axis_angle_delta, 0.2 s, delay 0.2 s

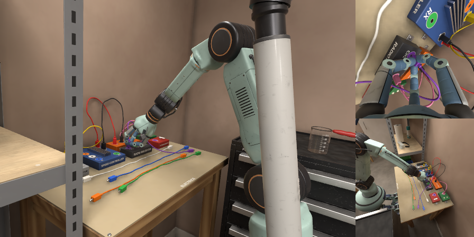R 557 -109 56, 63 9 -77, 77 12 63, 5, tips 0 -6 143, 12 5 146, -12 5 146. Base. Camera -112 595 356, 53 -83 -19, -83 -55 8

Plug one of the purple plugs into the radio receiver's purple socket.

position: 0.0 0.0 0.0; gripper: 1.2; thumb: 0.0 -0.5 0.0; index: 0.4 0.2 0.0; middle: -0.4 0.2 0.0
base: 0.0 0.0 0.0
